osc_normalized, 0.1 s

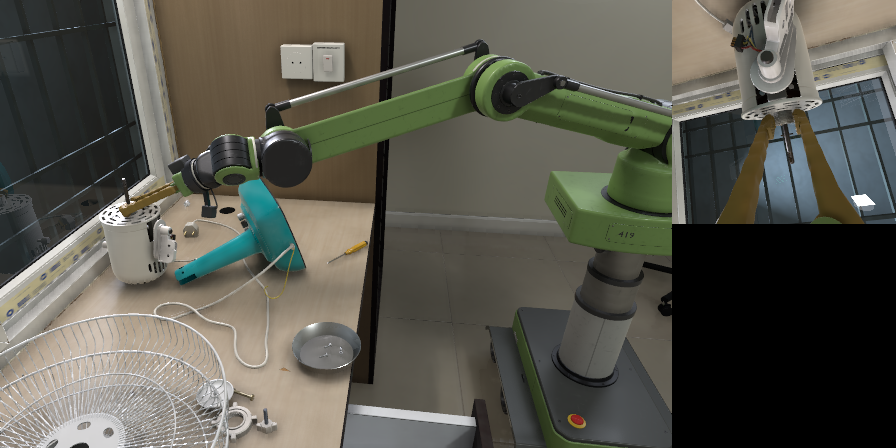R 420 -1186 185, -3 -90 -44, 100 -4 1, 28. Camera 1252 -644 606, -88 -12 -46, -13 99 0

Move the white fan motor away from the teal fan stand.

[0.001, 0.006, 0.034, 0.000, 0.000, 0.000, 0.99]
